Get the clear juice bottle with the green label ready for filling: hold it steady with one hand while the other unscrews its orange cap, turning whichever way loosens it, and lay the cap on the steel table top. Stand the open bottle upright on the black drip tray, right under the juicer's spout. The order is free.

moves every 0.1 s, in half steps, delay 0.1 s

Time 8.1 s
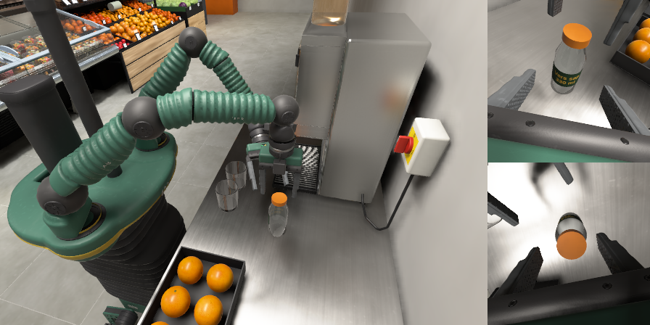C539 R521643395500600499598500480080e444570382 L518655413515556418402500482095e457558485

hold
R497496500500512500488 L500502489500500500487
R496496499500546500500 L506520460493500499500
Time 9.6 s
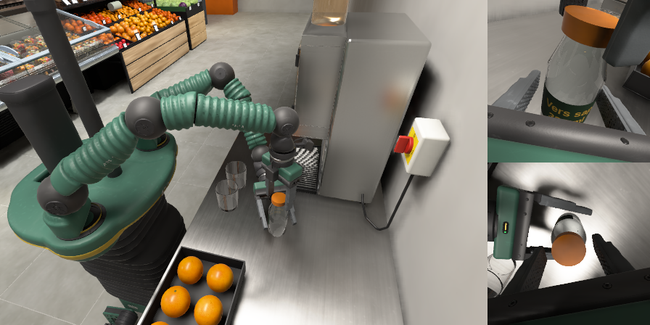C539 R522650394500600500562500421068e444571385 L523672387517535408402500482082e477587486

R499496499500500500460 L499498499500500500467
R499496499500500500460
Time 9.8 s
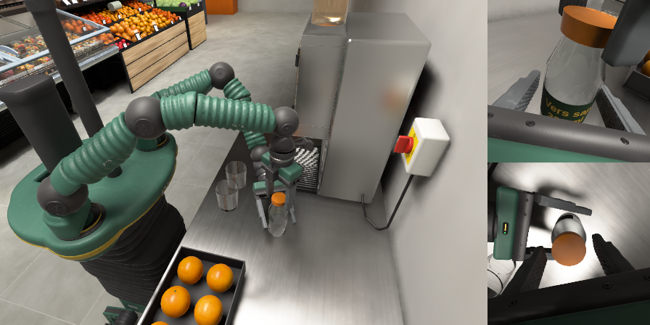C539 R522650394500600500562500421068e444571385 L523671387517535408402500481082e477587486

R496498499500500500460
R496498499500500500460 L497496500
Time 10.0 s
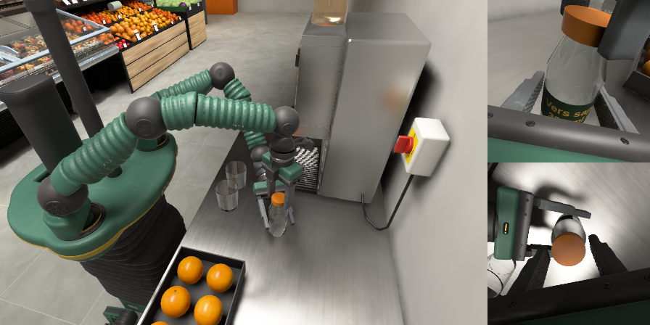C539 R522650394500600500562500421051e444571385 L523672387517535408402500481063e477587486

R496498499500500500490
R497498497500484500490
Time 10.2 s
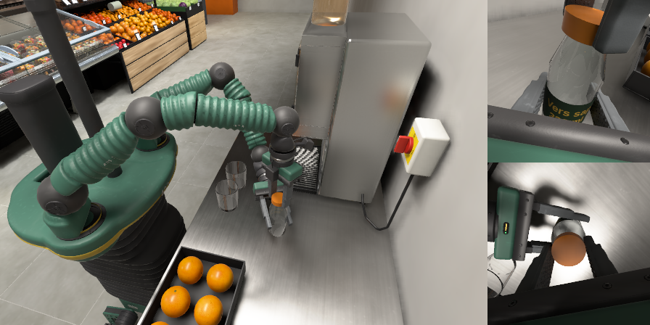C539 R522650394500600500562500421045e444571385 L523672387517535408402500481056e477587486

R497498497500460500490
R496498499500430500500
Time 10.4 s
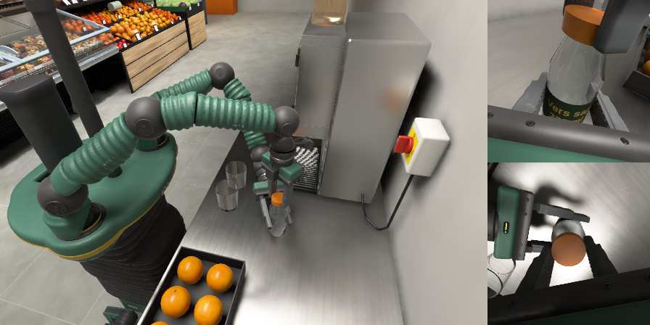C539 R522650394500600500567500426045e444571384 L524672387518535408402500481055e477587487

R494496500500402500500
R494496500501388501500
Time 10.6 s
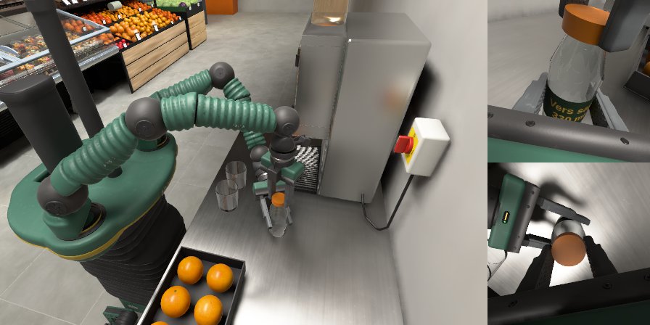C539 R522650393500600499585499447045e444570383 L524672387519535408402500480054e477587487

R496496501501384501500
R497498500501386501500
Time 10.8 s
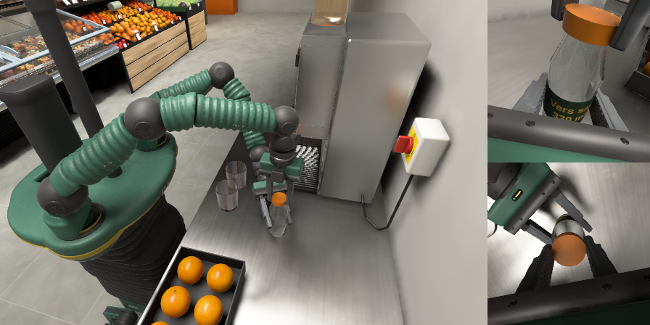C539 R522649394500600499597499476045e445571382 L523672387519534408402500480054e477587487

R497498500501386501500e507508476
R494496500501388501500
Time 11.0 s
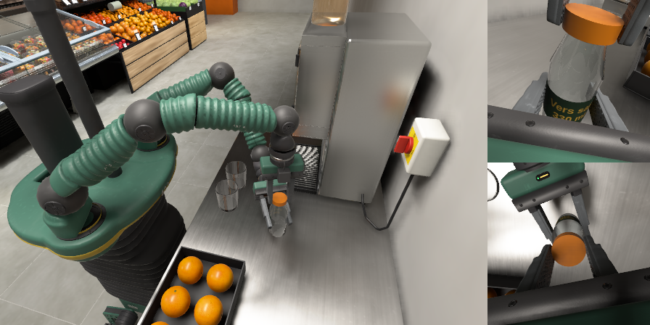C539 R522649394500600499598500517045e445571381 L524672387518534408402500481054e477587487

R494496500503388500500
R496496501503388500500
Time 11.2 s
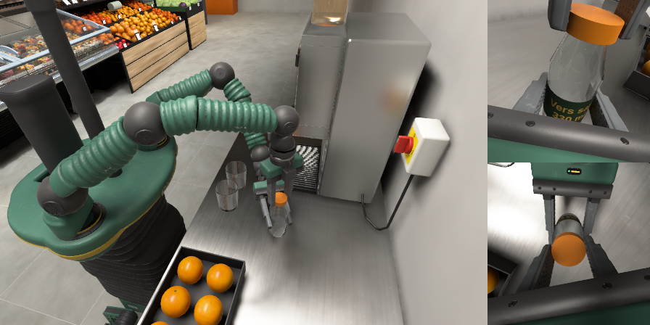C539 R522649394500600499577500563045e445571377 L523672387517534408402500481054e477587487

R497496500501388501500
R497496500501388501500
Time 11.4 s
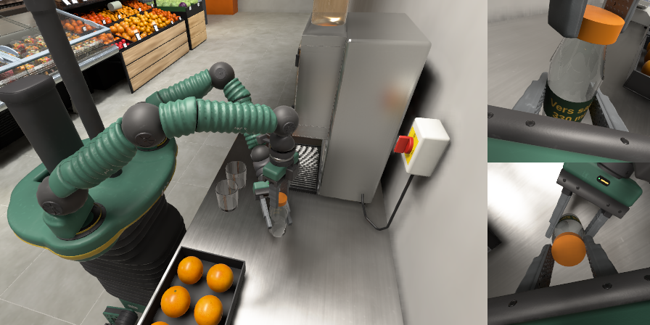C539 R522649393501600499554500584045e445571377 L523672387518534408402500481054e477587487

R497496500501388501500
R496496501503388500500
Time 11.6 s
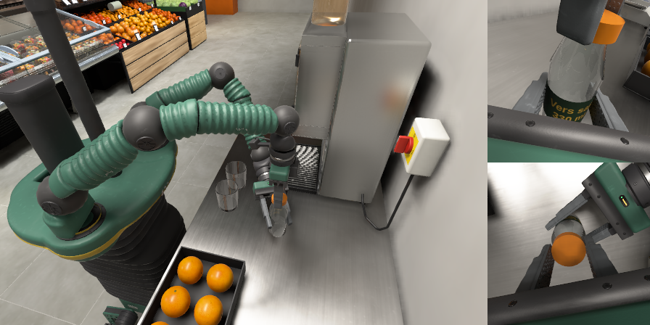C539 R522649394500600499517501599045e446572375 L523672387518534408402500481054e477587487

R496496501503388500500
R496496501503388500500
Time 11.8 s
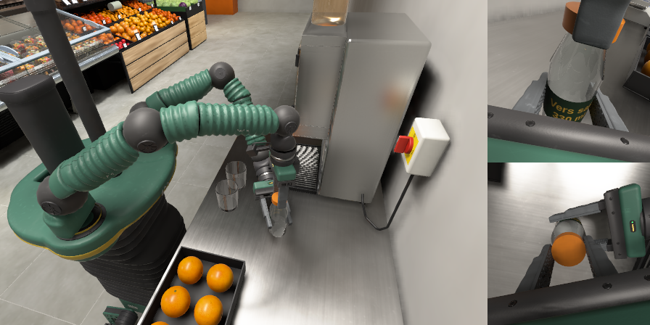C539 R522649393500600499466501594045e446572373 L524672387518535408402500481054e477587487

R496496501501388501500
R496496501501388501500e509518480
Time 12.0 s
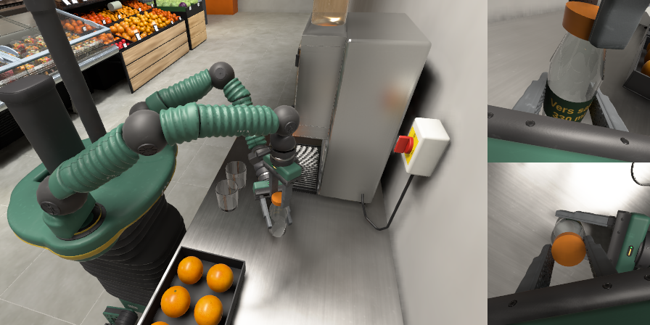C539 R522649394500600499439501579045e447573372 L523671387518535408402500481054e477587487

R496496501503386500500
R496496499503386500500
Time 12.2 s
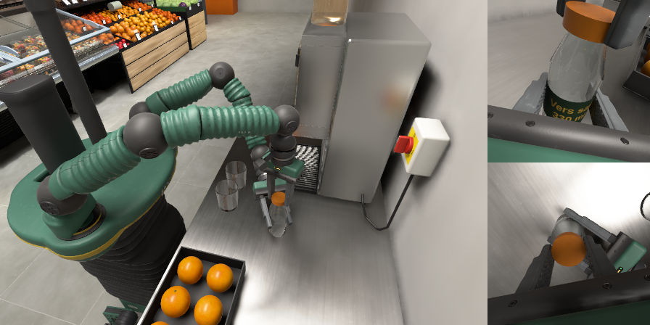C539 R522649394500600499413500549045e447574371 L523671387518534408402500481054e477587487

R494496500503388500500
R496496501501388501500
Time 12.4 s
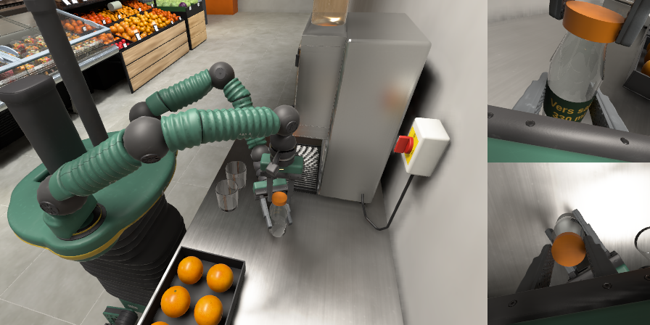C539 R522649393500600499400500509045e448575369 L523671387518535408402500481054e477587487

R496496501501388501500
R496496501501388501500
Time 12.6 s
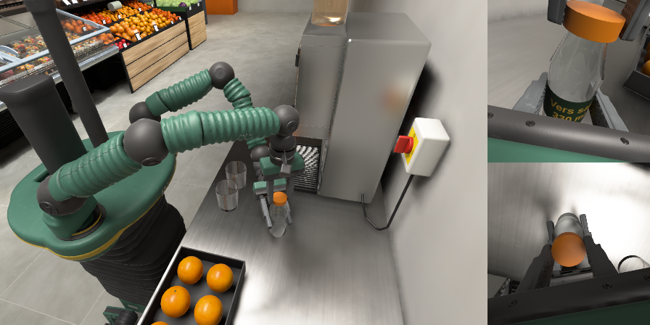C539 R522649393500600499409499459045e448576367 L523671387518534408402500481054e477587487

R496496501503390500500
R496494501503420500500
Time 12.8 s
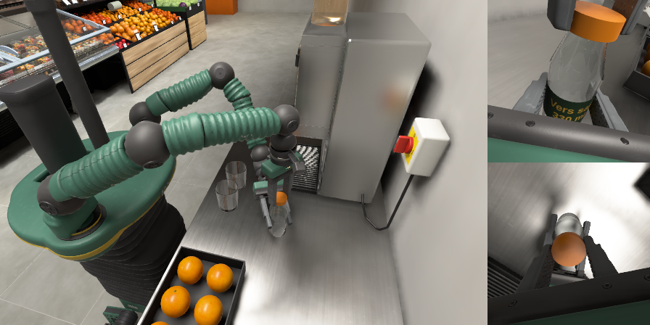C539 R522649394500600499425499434045e448576367 L523671387517534408402500481054e477587487

R496492499501464501500
R496492499
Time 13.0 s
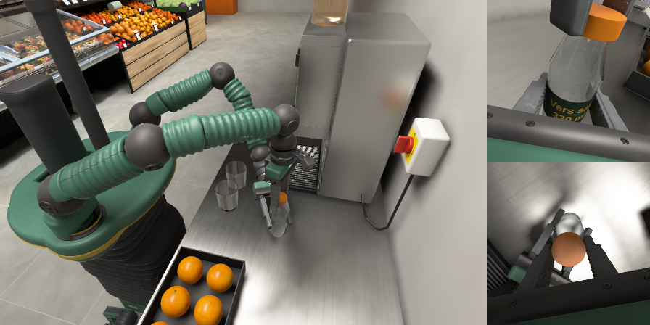C539 R522648394500600500450500413045e449577365 L523671387517534408402500481054e477588487

hold
hold
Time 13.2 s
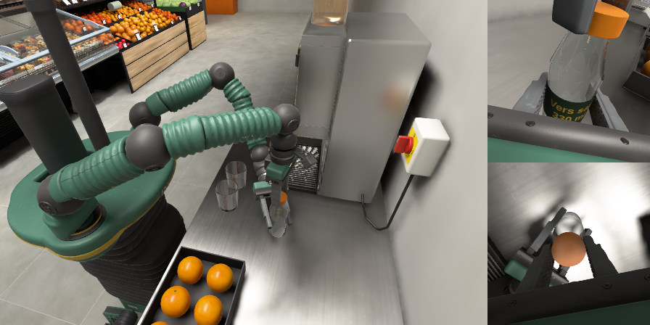C539 R522648394499600500453499411045e449577366 L523671387517534408402500481054e477588487

R496474499
R494454494
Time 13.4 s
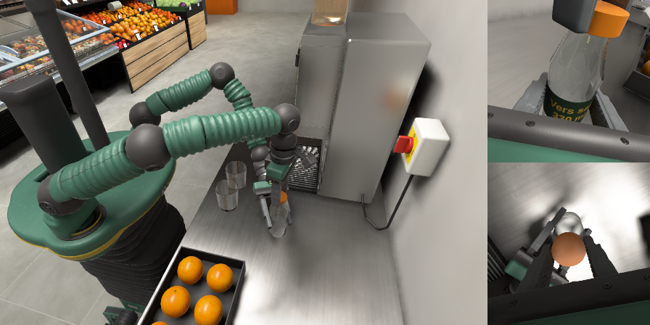C539 R522647394499600500453499412045e449577366 L523672387517534408402500481054e477587486

R490452465500502500500
R484464432500506500500 L496494499
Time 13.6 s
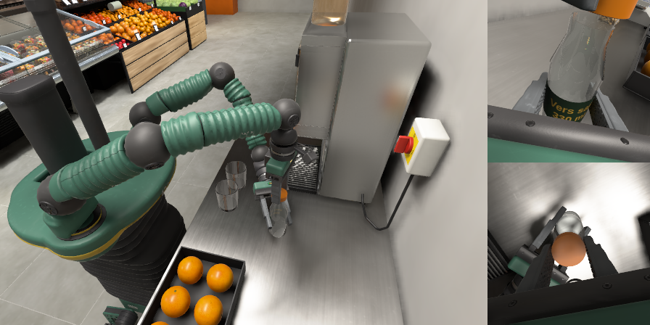C539 R522643393500600500453499412045e448576366 L524672387517535408402499481054e477587486

R480488408501514499500 L497478500
R478514401500522500500e477488436 L497456506500498500500
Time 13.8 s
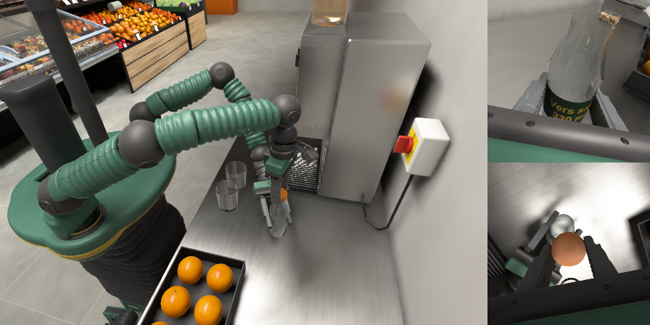C539 R521640387500600500452499413045e446573363 L523671387517534408402499481054e477587486

R481552418501526501500e488504445 L498428516499494499500
R485584439500526500500e496514459 L500410528499490499500
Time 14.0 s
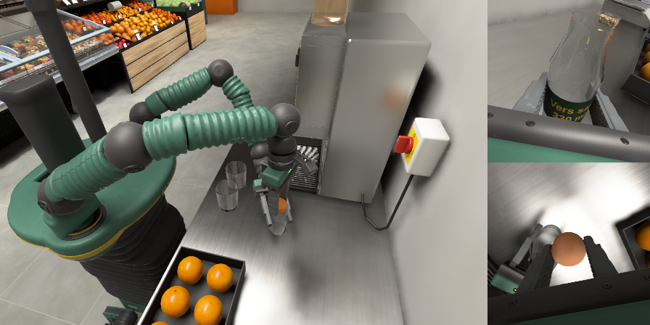C539 R518642375500600500443500418045e442571353 L523666388519535408402500480054e474580488

R490602462500520500500 L502412551500482500500
R492606477500514500500 L506426572500474500500
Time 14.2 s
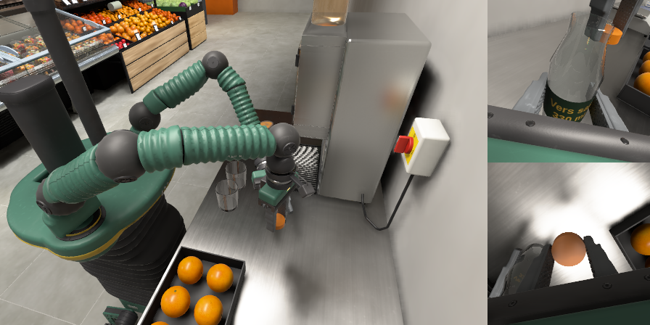C539 R517650370499600500437500422045e442572351 L524658390522534409403500477054e471576489

R494608489499508499500 L508450588499470499500
R497606494 L508470593499468499500
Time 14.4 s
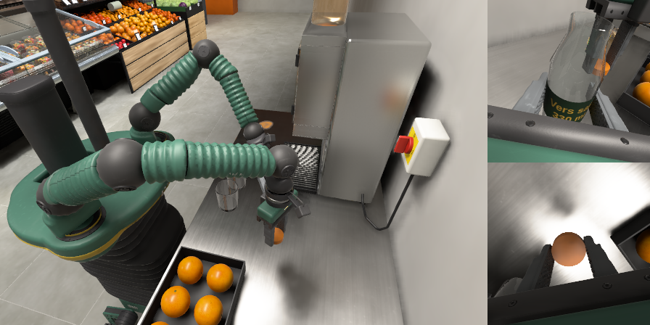C539 R517661367499600500433500426045e443575349 L525651398530535411405500468054e464568492

R499590499 L507482596499464501500
R499568501 L509486598499464501500
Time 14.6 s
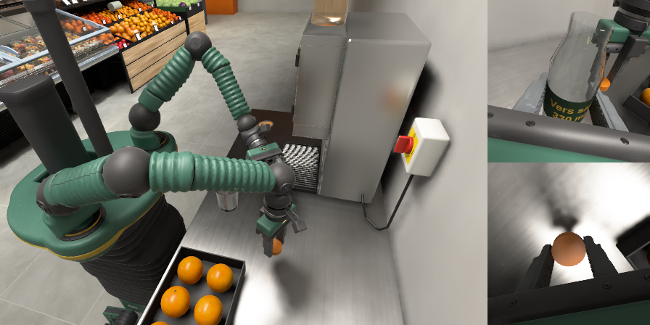C539 R517673367499600500432499427045e445579348 L525647408541534415410500457054e458563496

R497542500 L507486599500464500500
R496526499 L507486599501464499500
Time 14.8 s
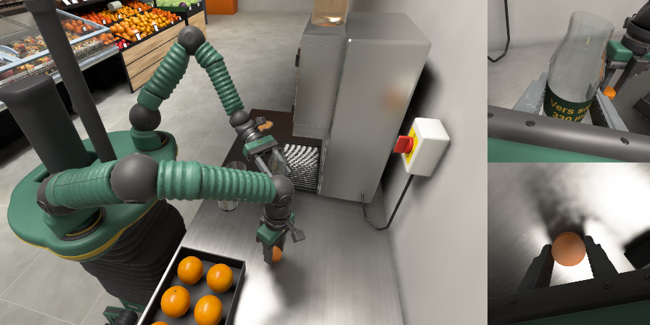C539 R517681367499600500432499427045e447583348 L527646418551535422417499445054e452559497

L506486598501464499500e463468485
R497502500 L506486598500464500500e469470474
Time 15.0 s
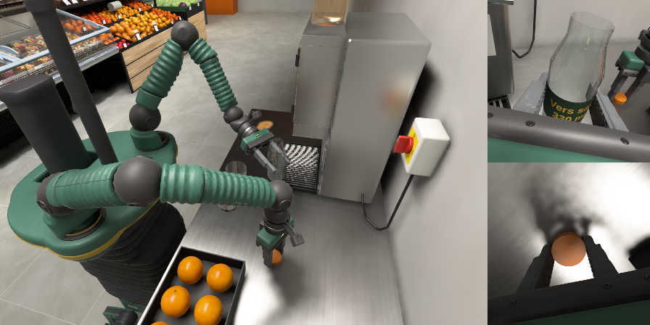C539 R517685367500600500432500427045e448584348 L528645432564535431427500432054e445554496

R499500499 L506488598500464500500e475474469
L507492599500464500500e480480472
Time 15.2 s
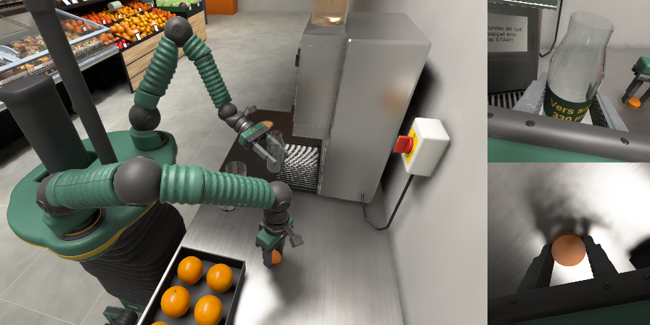C539 R516685367500600500432500427045e448584348 L528644440570535438434500425054e443552495

L506500600500462500500e493488470
L506512600500462500500e510496468
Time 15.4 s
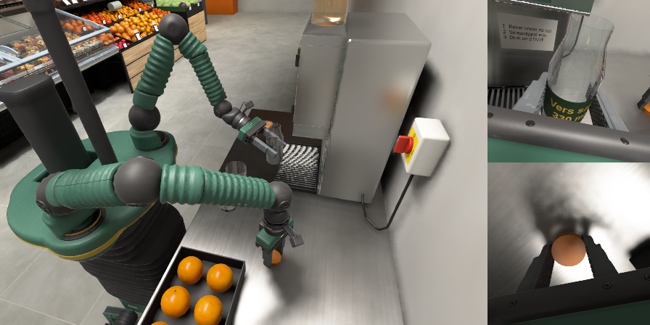C539 R516685367500600500432500427045e448584348 L529643453579534450447499415054e441549490

L506528598501464499500e533510465
L505540593501466499500e551522467
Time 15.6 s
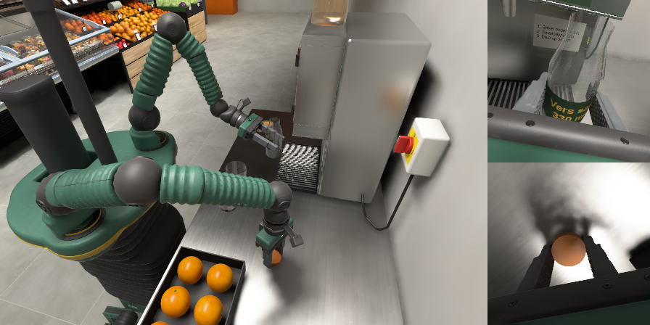C539 R516685367500600500432500427045e448584348 L530644461584534458456499410054e441549489

L503542581500470500500e555526474
L504536561501476501500e547526482
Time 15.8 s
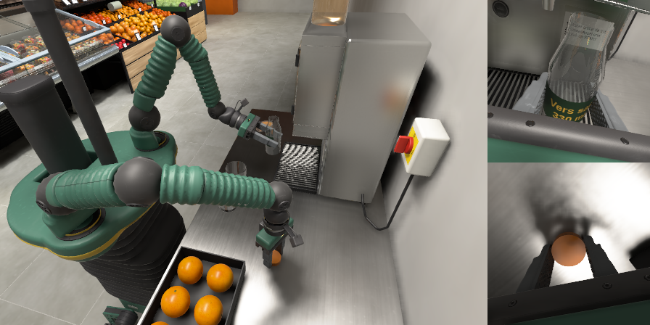C539 R516685367500600500432500427045e448584348 L531650474590534471470499405054e449552484

L501520533e528518492
hold
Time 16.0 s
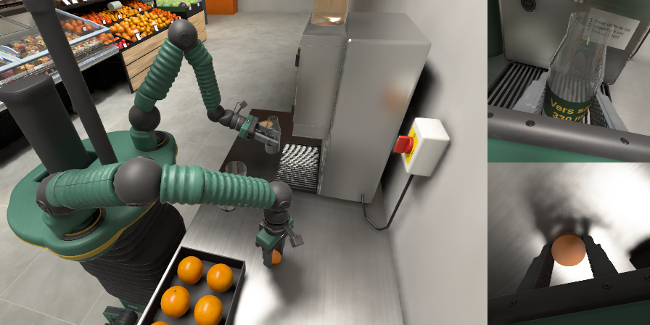C539 R516685367500600500432500427045e448584348 L531653479591534478477500403054e452554484

hold
L499498496500500500500
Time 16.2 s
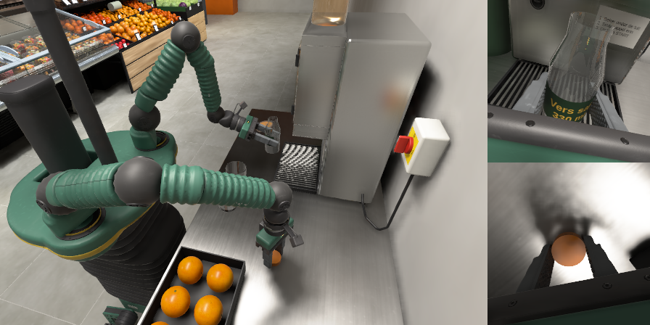C539 R517685367500600500432500427045e448584348 L531653480591534479477500403054e452554484

hold
hold
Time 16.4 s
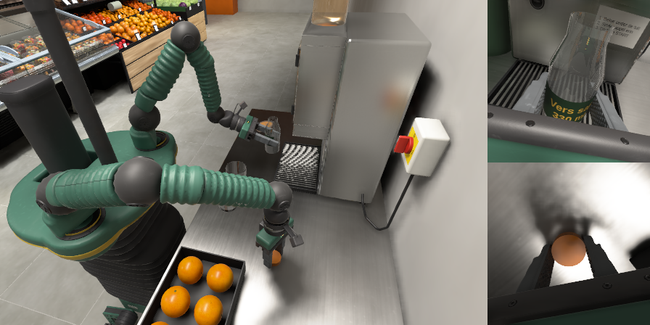C539 R517685367500600500432500427045e448584348 L531654480591534479478500403054e452554483

hold
R499498499
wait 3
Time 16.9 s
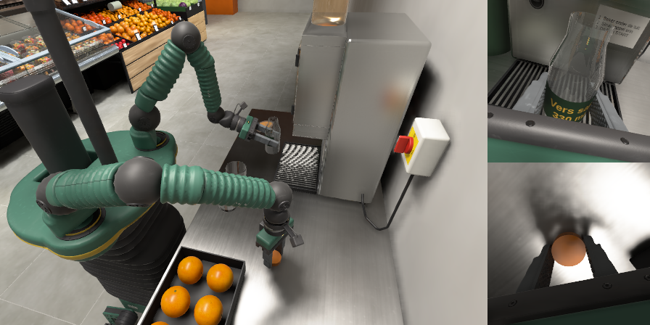C539 R517685367500600500432500427045e448584348 L531654480591535479477500403054e452554483

L497496500
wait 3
R499498499500500500524 L501498499
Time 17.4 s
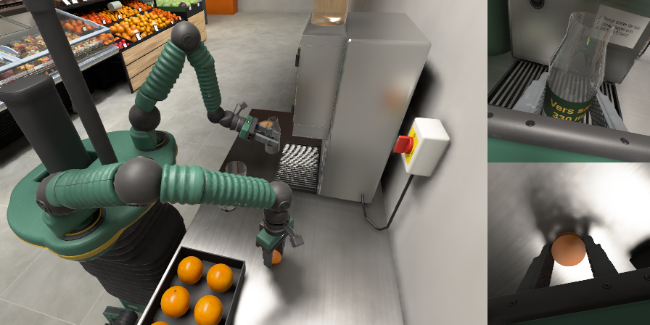C539 R517685367500600500432500427045e448584348 L531654480591535479477500403054e452554483

L520506495e520512486
L543514489e537524472
